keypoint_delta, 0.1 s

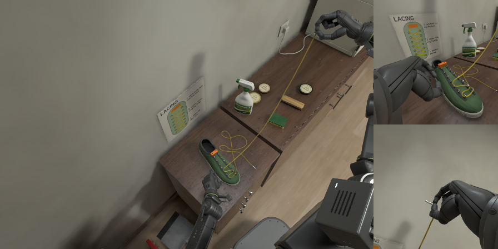R 332 537 615, -84 50 21, -32 -77 55, 0, tips 15 32 91, 17 44 92, 5 38 54, -9 35 49, -18 34 44. L 27 1149 367, 39 79 48, 45 29 -84, 5, tips 15 -27 91, 15 -52 92, 5 -37 62, -8 -34 56, -18 -33 50. Base. Camera 1295, -9 86 50, 99 10 0

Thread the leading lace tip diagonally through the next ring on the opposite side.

R505556515520526495518531499t501505498i500495497m500500501r500500500l500500500 L500500500498499504502501496t500500500i500500500m500500500r500500500l500500499 B500500500
